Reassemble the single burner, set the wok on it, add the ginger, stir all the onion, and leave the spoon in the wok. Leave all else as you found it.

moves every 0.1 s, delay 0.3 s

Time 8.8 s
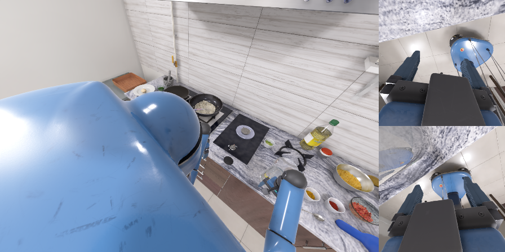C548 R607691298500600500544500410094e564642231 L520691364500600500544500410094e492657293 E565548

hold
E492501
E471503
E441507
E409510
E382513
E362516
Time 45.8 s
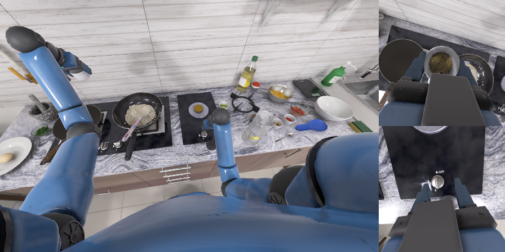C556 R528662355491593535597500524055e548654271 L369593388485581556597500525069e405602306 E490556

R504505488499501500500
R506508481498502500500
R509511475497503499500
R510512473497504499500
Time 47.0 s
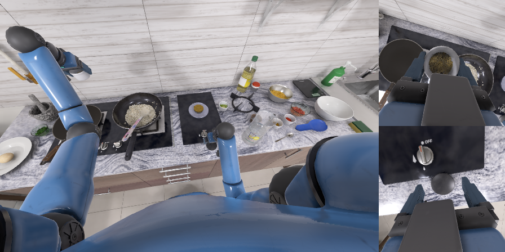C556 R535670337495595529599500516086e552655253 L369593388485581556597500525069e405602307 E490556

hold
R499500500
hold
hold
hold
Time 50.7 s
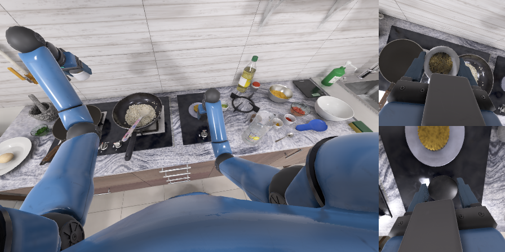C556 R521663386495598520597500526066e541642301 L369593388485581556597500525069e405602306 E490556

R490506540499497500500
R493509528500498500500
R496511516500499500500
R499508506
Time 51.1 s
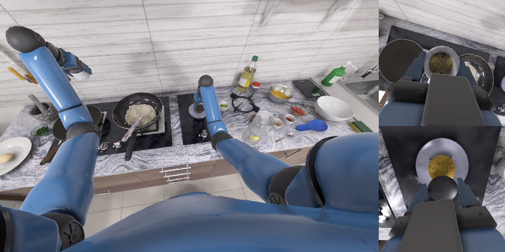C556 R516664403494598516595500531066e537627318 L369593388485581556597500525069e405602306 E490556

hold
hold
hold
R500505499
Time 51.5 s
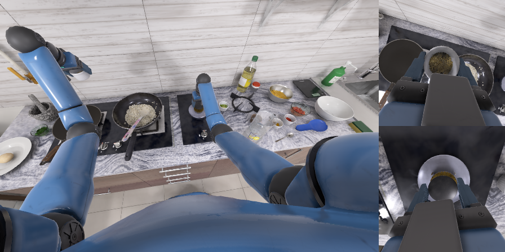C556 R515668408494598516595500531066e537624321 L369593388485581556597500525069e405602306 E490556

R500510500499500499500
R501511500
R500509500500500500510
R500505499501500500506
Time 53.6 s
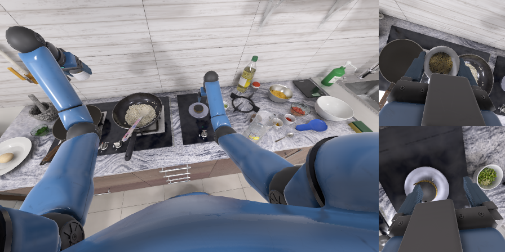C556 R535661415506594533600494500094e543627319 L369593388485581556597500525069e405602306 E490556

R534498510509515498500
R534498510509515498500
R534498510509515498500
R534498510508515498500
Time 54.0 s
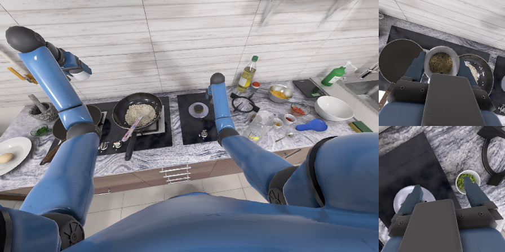C556 R548660419516590541598492479094e547629318 L369593388485581556597500525069e405602306 E490556

R534497510508515497500
R534497510509515497500
R534497509509515498500
R532497508508514498500
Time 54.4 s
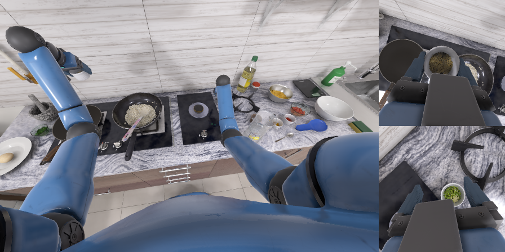C556 R565659425531583547588493454094e550629319 L369593388485581556597500525069e405602307 E490556

R530498508508512498500
R523498506506510498500
R515498504504507499500
R507499501
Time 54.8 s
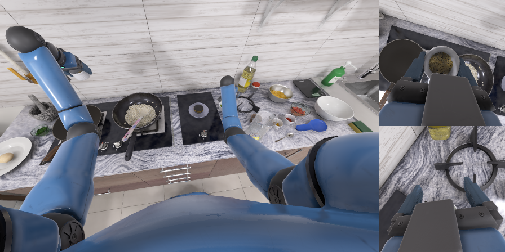C556 R578658428542576549578498437094e553627321 L369593388485581556597500525069e405602307 E490556

hold
hold
hold
R503504503
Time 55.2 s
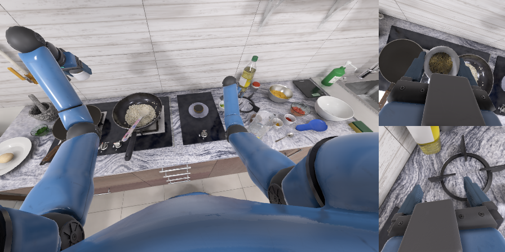C556 R584658430547573549572500431094e554626322 L369593388485581556597500525069e405602306 E490556

R506509507500501500500
R509514511
R510517513
R511517512
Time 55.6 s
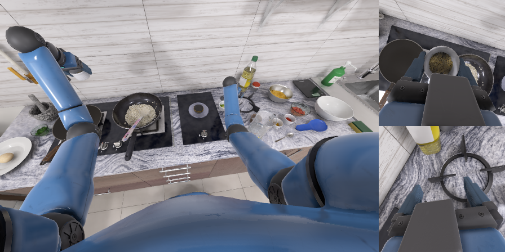C556 R585660432547573549572500430094e555624323 L369593388485581556597500525069e405602307 E490556

R510515510
R509512507
R507509505
R504505503
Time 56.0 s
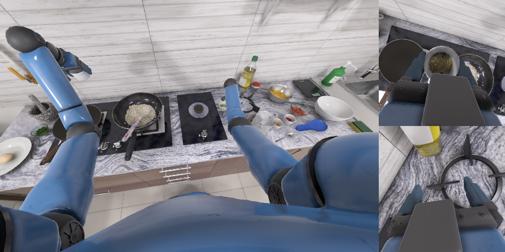C556 R590669437548573549571500430094e557616329 L369593388485581556597500525069e405602306 E490556

hold
hold
R499500500500500500476
hold
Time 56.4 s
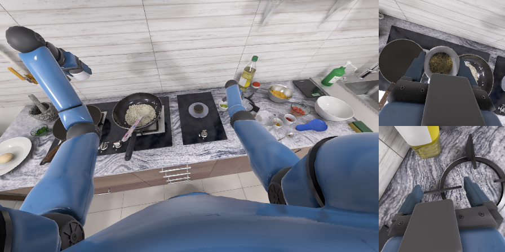C556 R591671439548573549572500430094e558612332 L369593388485581556597500525069e405602306 E490556

R500499500
hold
hold
hold
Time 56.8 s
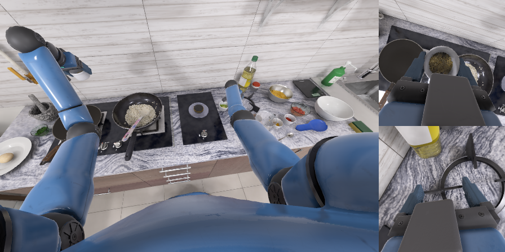C556 R591671439548573549571500430084e558612332 L369593388485581556597500525069e405602306 E490556

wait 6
R500491499
R500483499
R499473499
R495465498500499499500
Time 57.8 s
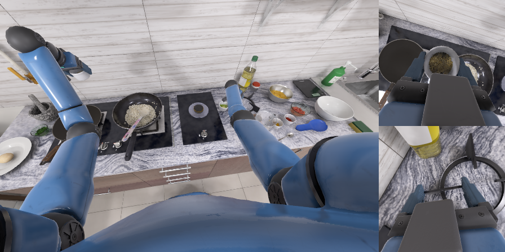C556 R591670439547573549571501430084e558613331 L369593388485581556597500525069e405602306 E490556

R482466493500496499500
R468473488499492498500
R457484486500489498500
R450493484500488499500
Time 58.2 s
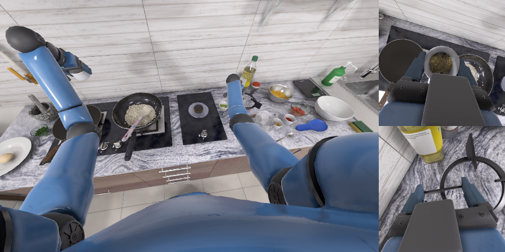C556 R588657437546574550573501432084e556618328 L369593388485581556597500525069e405602306 E490556

R449499483500487499500
R448499483500487499500
R448499482499487499500
R448499483499487499500
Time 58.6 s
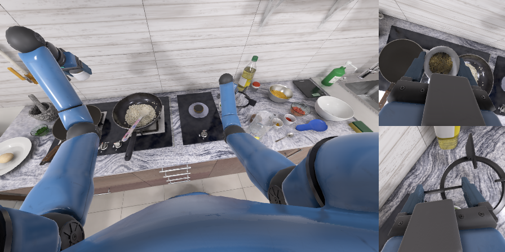C556 R567653431536573558584501446084e549629319 L369593388485581556597500525069e405602306 E490556

R448499483500487499500
R448499482500487500500
R449498482500487499500
R448498483500487499500
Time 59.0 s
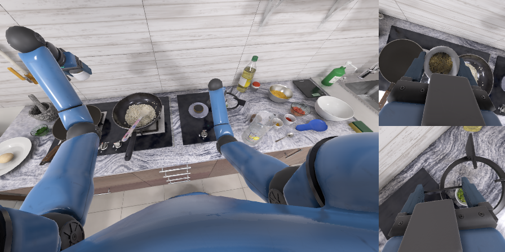C556 R544654423524573564593500464084e543635310 L369593388485581556597500525069e405602306 E490556

R448499483500488499500
R449499482500488499500
R452501482500488499500
R455505483500488499500
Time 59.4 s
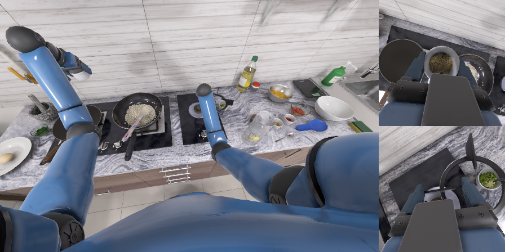C556 R521654415512573567598500483084e537639304 L369593388485581556597500525069e405602306 E490556

R462511487500490499500
R472516490500493500500
R484517493500496500500
R495513497
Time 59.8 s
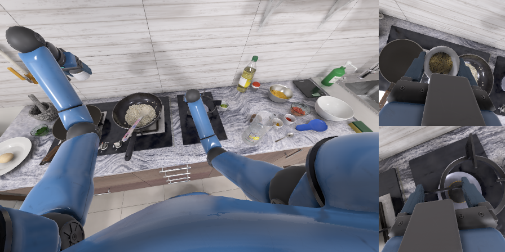C556 R501657408500573568600500500084e532641300 L369593388485581556597500525069e405602306 E490556

R500506499
hold
R500498499501500498500
R500498499
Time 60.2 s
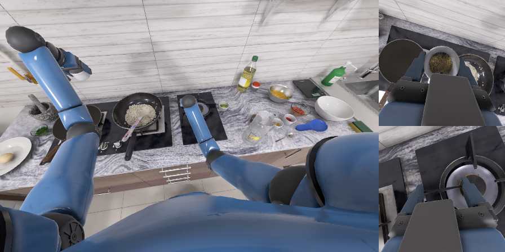C556 R497663407497573568600501504084e532642297 L369593388485581556597500525069e405602306 E490556

hold
R501499499
R501502498500500498500
R502506498
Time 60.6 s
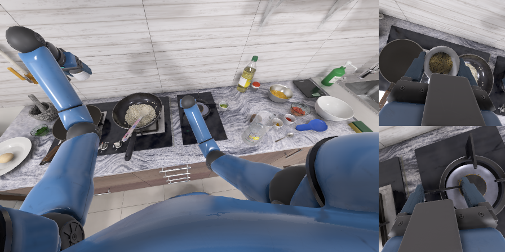C556 R497663407497573568600500504084e532642297 L369593388485581556597500525069e405602306 E490556

R501508498
R501508499
R501507499
R501505499
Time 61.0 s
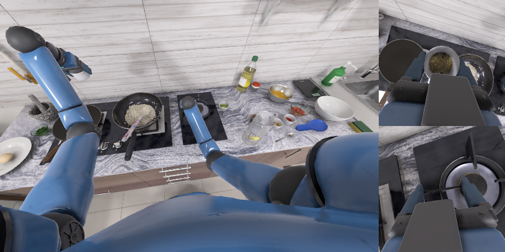C556 R497666406498573568600500504084e532642296 L369593388485581556597500525069e405602306 E490556

hold
R500500498
hold
hold
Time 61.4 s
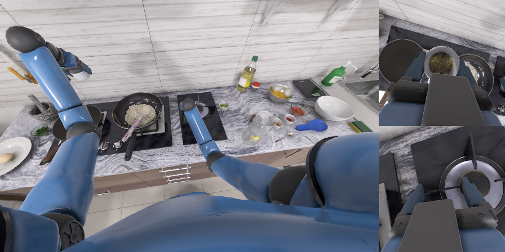C556 R497669407497573568600500504084e532643296 L369593388485581556597500525069e405602306 E490556

R500498499
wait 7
R500498499500500499510
R500500499500500500500
R501500499
R501501499
hold
hold
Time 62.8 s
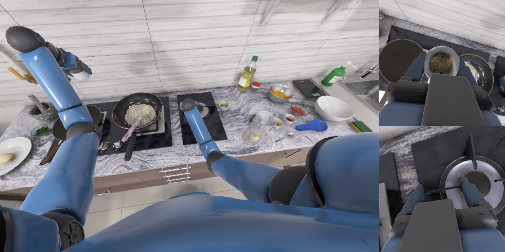C556 R497669407497573568600500504084e532643296 L369593388485581556597500525069e405602307 E490556

hold
hold
R500491500
R500481499
R499470497501499499500
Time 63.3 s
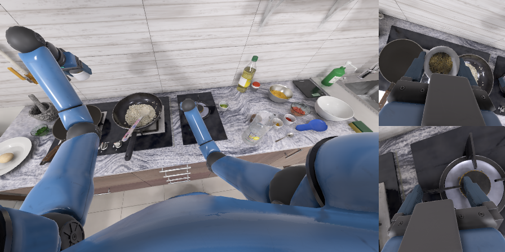C556 R497669407498573568600500504094e532643296 L369593388485581556597500525069e405602306 E490556

R497463493502497498500
R492464486505493495500
R488471480508490493460
R486483477510488493460
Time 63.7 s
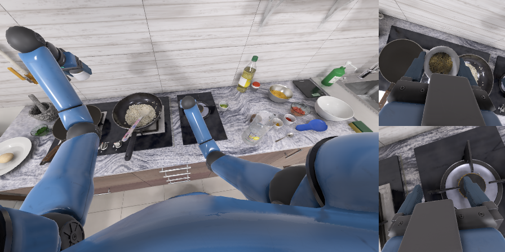C556 R497657405497572569600498506094e531642297 L369593388485581556597500525069e405602306 E490556

R486492476510488493460
R486497475510488492460
R485498475511487492467
R485498476511487492500
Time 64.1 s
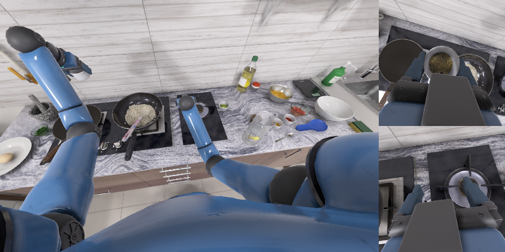C556 R492649397492564577597488520078e533647288 L369593388485581556597500525069e405602307 E490556

R485498475510487493500
R485498475510487493500
R485497475510488492500
R485497475510488492500
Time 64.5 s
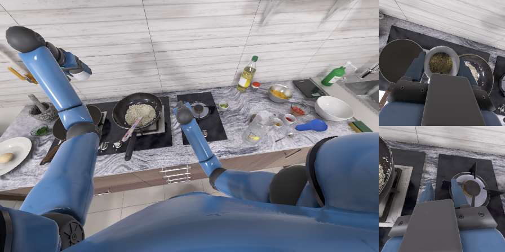C556 R484648384482551584588470537038e537651276 L369593388485581556597500525069e405602307 E490556

R485498474510487493500
R485498474510487493500
R485497475510488493500
R484498474510487493500
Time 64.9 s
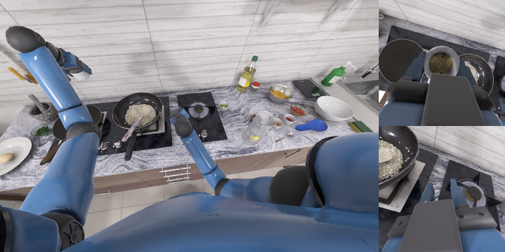C556 R478647373471540587575454547038e543654266 L369593388485581556597500525069e405602307 E490556

R484498474511487492500
R485498474511488492500
R485498473510487493500
R485498473510487493500
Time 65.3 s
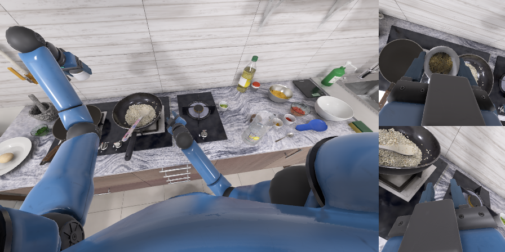C556 R471646362458530586559438551038e549655258 L369593388485581556597500525069e405602307 E490556

R485498473510487493500
R484498473510487492500
R484499473510488492500
R484499473510488493500
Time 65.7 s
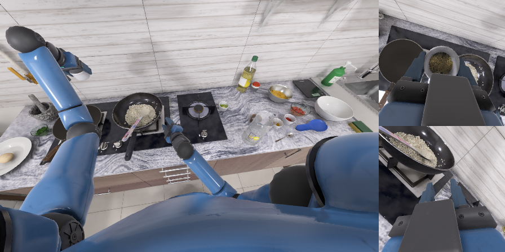C556 R464645349445522580542424550038e555655252 L369593388485581556597500525069e405602307 E490556

R485499473510487493500
R485499473510487492500
R485499472510487492500
R483499473510487493500
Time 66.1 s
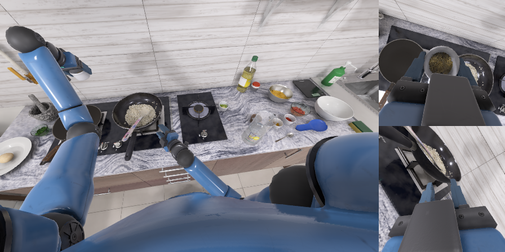C556 R458645339434518573525414544038e559655249 L369593388485581556597500525069e405602307 E490556

R480502476510487493500
R473507485509489493500
R467511495507491495500
R472510503504495497500
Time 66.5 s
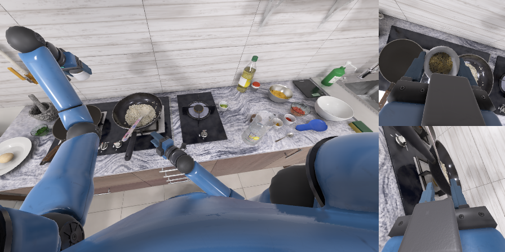C556 R450645326422516560505405531038e561655249 L369593388485581556597500525069e405602307 E490556

R482508507501498499500
R492503505
R499500501
hold
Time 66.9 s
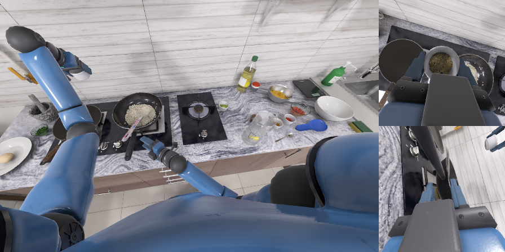C556 R439649325418516555498403524038e554655253 L369593388485581556597500525069e405602306 E490556

hold
hold
hold
R499501500
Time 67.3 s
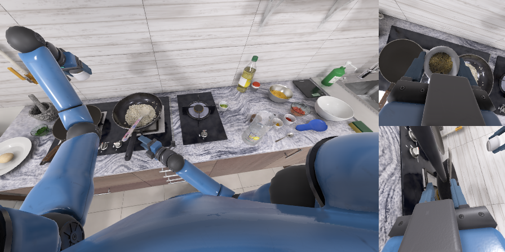C556 R437649326418516554498403525038e553655254 L369593388485581556597500525069e405602307 E490556

hold
hold
hold
R496500504500500500494
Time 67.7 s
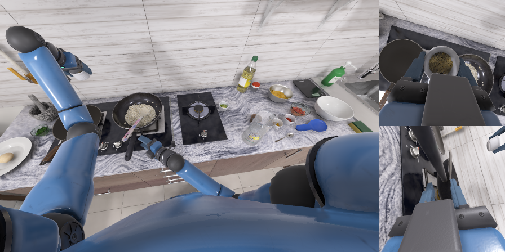C556 R437650326418516554498403525038e553655254 L369593388485581556597500525069e405602306 E490556

R490502508500499499500
R487503511
R486503511
R487502510
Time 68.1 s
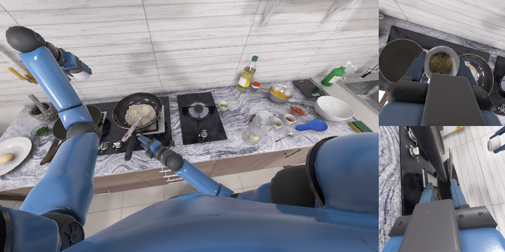C556 R434650329417516554497403525035e551655256 L369593388485581556597500525069e405602307 E490556

R488502508
R489502507
R489501507
R489502508
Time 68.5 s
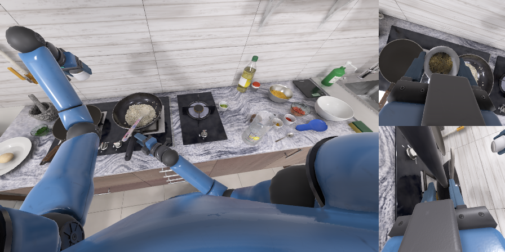C556 R429651332417516554497403525032e545655259 L369593388485581556597500525069e405602306 E490556

R489502508
R489502507
R491501505
R495500503
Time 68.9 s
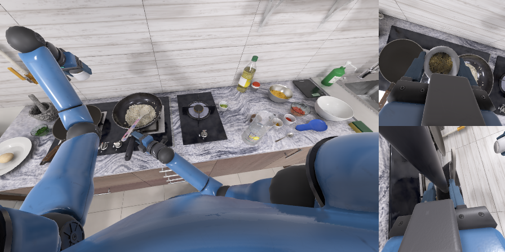C556 R424652336417516554497403525032e540654262 L369593388485581556597500525069e405602307 E490556

hold
hold
R501500499500500500476
hold
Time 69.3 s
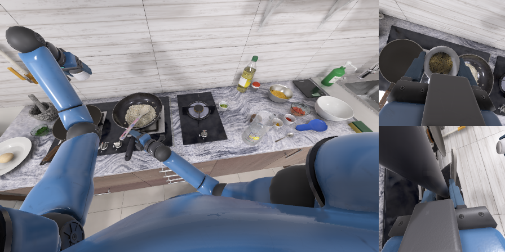C556 R421653338417516554497403525032e537653264 L369593388485581556597500525069e405602307 E490556

hold
R500499500
hold
hold
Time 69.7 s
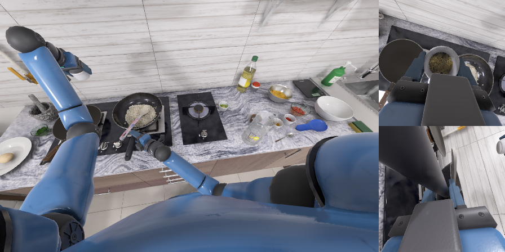C556 R421653338417516554497403525024e537653264 L369593388485581556597500525069e405602307 E490556

hold
hold
hold
hold
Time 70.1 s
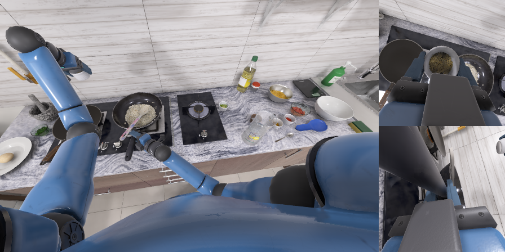C556 R421653338417516554497403525023e537654264 L369593388485581556597500525069e405602307 E490556

hold
hold
hold
hold
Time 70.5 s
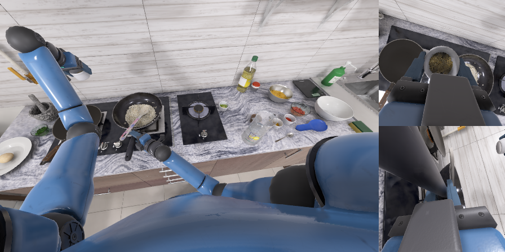C556 R421653338417516554497403525023e537654264 L369593388485581556597500525069e405602307 E490556

hold
hold
hold
hold
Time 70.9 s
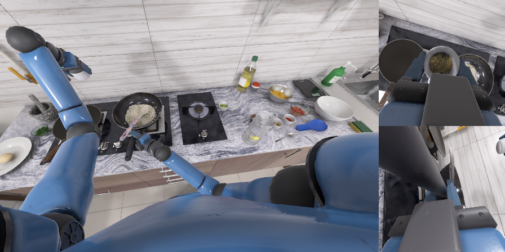C556 R421653338417516554497403525023e537654264 L369593388485581556597500525069e405602307 E490556

hold
hold
hold
hold
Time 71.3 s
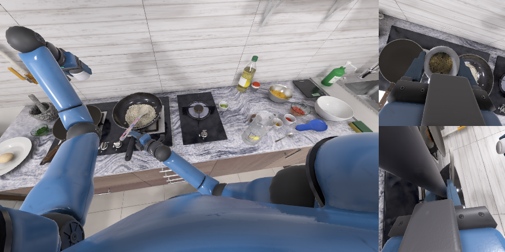C556 R421653338417516554497403525023e537654264 L369593388485581556597500525069e405602307 E490556

hold
hold
hold
hold
